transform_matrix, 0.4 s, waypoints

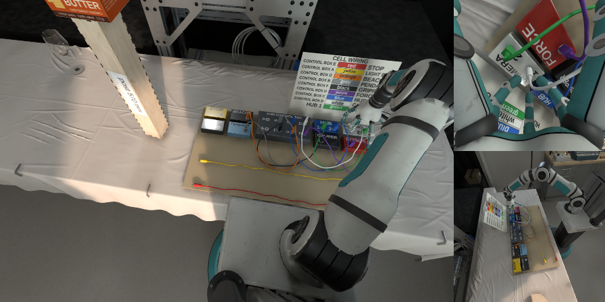R 635 -292 93, -4 -1 -100, 6 100 -1, 116, tips 0 -118 127, 112 -37 129, 12 18 147, -35 47 152, -21 -9 146. Base. Camera 7 196 870, 46 8 -88, 17 -99 0
matrix: -0.997 0.061 -0.044 0.635 0.061 0.998 -0.012 -0.292 0.043 -0.015 -0.999 0.093; gripper: 0.116; thumb: 0.000 -0.118 0.127; index: 0.112 -0.037 0.129; middle: 0.012 0.018 0.147; ring: -0.035 0.047 0.152; little: -0.021 -0.009 0.146
base: 0.000 0.000 0.000

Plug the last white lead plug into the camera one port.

matrix: -0.998 0.059 0.001 0.634 0.059 0.998 0.002 -0.293 0.000 0.002 -1.000 0.096; gripper: 0.133; ring: -0.049 0.067 0.148; little: -0.021 -0.008 0.147
